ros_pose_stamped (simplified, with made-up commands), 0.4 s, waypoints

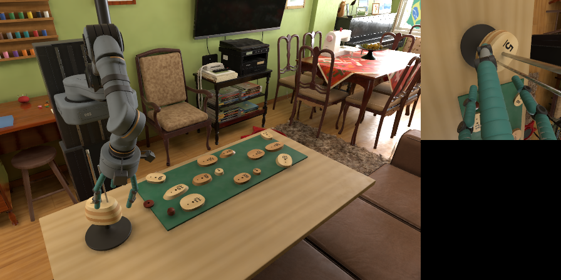R 531 -77 968, -32 -17 -93, -70 -62 35, 87. Base. Camera 1218 -214 1526, -70 51 -49, 59 81 -1
pose: {position: {x: 0.5309, y: -0.0775, z: 0.9681}, orientation: {x: 0.894, y: -0.409, z: -0.111, w: 0.144}}
gripper: {position: 0.0872}
base: {forward: 0.0000, left: 0.0000, turn_left: 0.000}

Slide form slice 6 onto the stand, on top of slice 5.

pose: {position: {x: 0.5702, y: -0.0071, z: 0.9781}, orientation: {x: 0.965, y: -0.200, z: -0.124, w: 0.117}}
